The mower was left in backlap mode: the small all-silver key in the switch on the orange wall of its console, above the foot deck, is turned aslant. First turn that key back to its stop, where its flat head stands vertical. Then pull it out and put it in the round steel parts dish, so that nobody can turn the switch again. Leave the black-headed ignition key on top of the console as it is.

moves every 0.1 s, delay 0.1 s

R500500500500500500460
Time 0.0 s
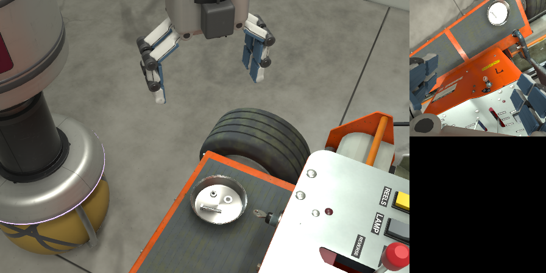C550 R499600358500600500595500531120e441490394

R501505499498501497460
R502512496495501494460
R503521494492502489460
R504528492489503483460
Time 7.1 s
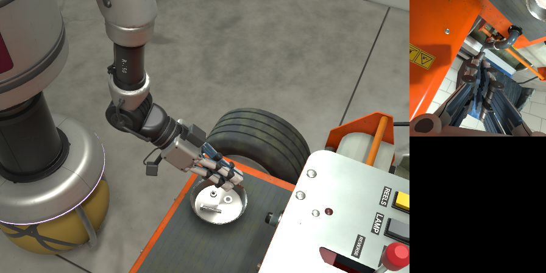C550 R512694385573566483504522598001e466570396

R504544542497489522500
R503540536498489519500
R503534529500490515500
R501526520500493511500
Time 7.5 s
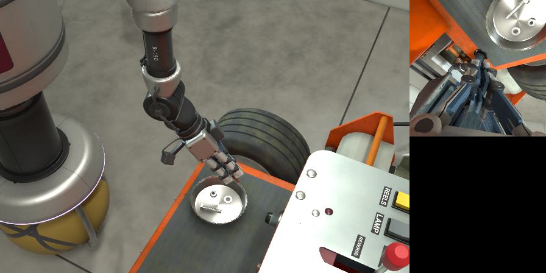C550 R515712402553584489482523596001e469577411

R500519514500495507500
R500510508500497504500
R500504503500498501500
hold
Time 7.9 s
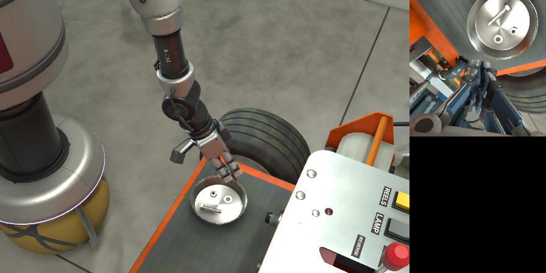C550 R515721408543590493472520594001e467583416

hold
hold
R500502499
R500509500e500509500
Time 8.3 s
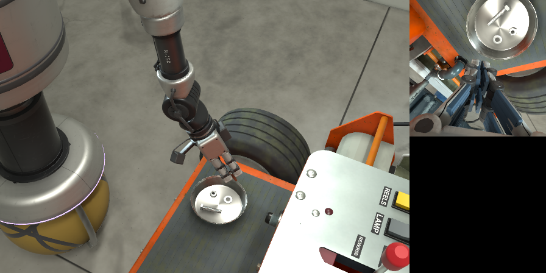C550 R515721408543590494471521593001e467584415

R500518500e500517500
R499524500e500524500
R500525500e499526500
R500525500e499525500
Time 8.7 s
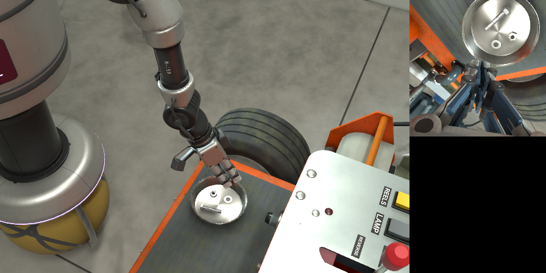C550 R515729408543590494471521593001e467590415

R500521500e501520500
R500511500e502511500
Re502502500
hold
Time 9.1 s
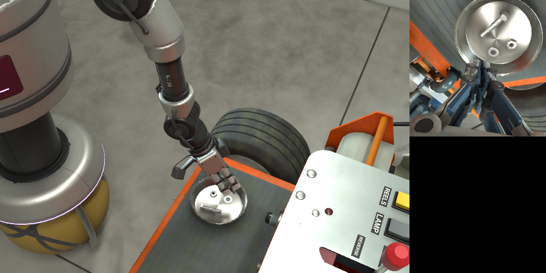C550 R515736408543590494471521593001e467598415

R500501500
R500501500
hold
R500502500
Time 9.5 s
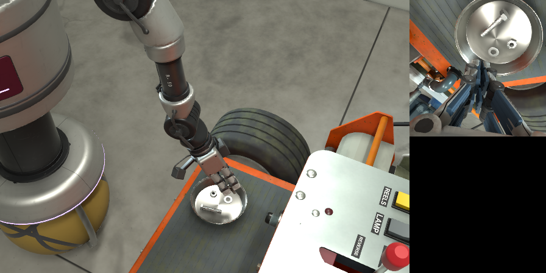C550 R515735408543590494471521593001e467598415

R501511500
R501519499
R500524500
R499522500
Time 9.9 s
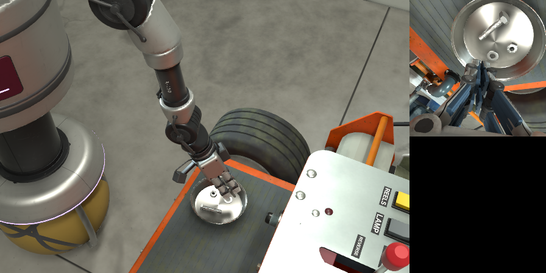C550 R515741408543590494471520593001e465603416

R499517500
R500511500
R500507500
R500504500
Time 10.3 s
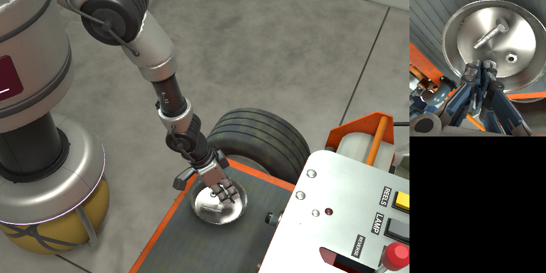C550 R515747408543590494471521593001e460612416

hold
R501500500
hold
hold
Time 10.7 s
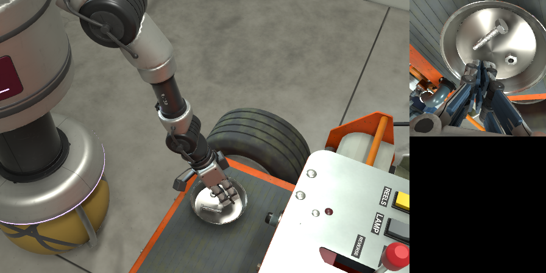C550 R515748408543590494471521593001e459613416

R500500500500500500516
hold
hold
hold
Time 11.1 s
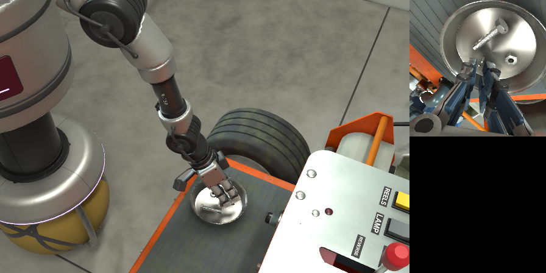C550 R515748408543590494471521593016e459613417

R500500500500500500503
R499495500
R498485500500500500516
R498470500
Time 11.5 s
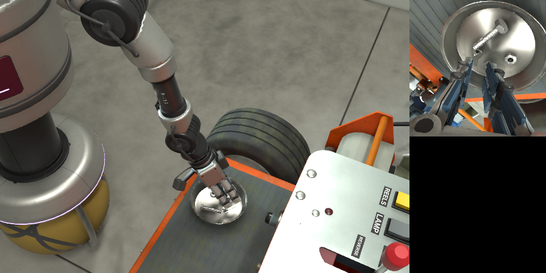C550 R515747408543590494471521593024e460612416

R496456500500500500528
R496446501
R495443501500500501518
R495451501
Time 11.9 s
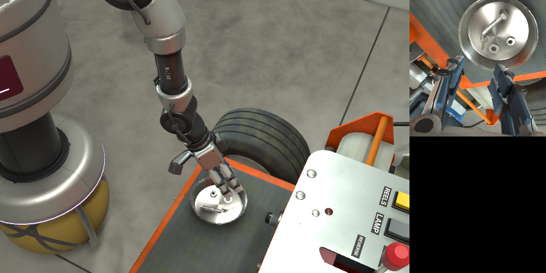C550 R513728408544590494471521593055e469593415

R496461501
R497476500
R499489500
hold
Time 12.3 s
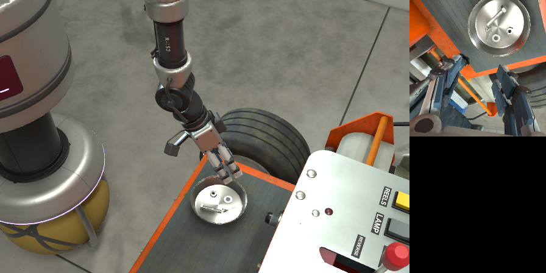C550 R512714409543590493471521593060e473575415

hold
hold
hold
hold
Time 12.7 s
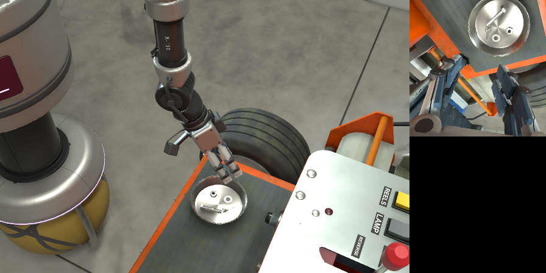C550 R512714409543590494471521593060e473574414

hold
hold
hold
hold
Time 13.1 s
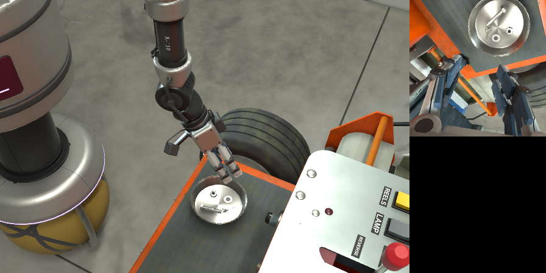C550 R512714409543590494471521593060e473574414

done
